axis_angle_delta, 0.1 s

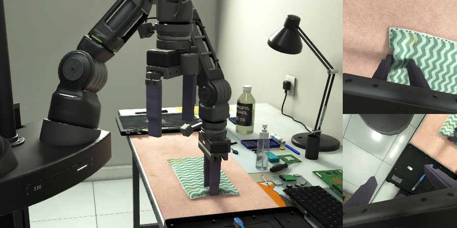R 461 27 277, 0 0 -100, 0 100 0, 110. L 417 298 19, 1 0 -100, -71 71 -1, 38. Camera 877 -636 514, -51 81 -27, 84 54 1

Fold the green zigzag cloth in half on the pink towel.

right position: 0.0 0.0 0.0; rotation: 0.63 -0.76 -0.15 0.1
left position: -0.4 0.4 -0.1; rotation: -0.66 0.75 -0.03 0.1; gripper: 2.8
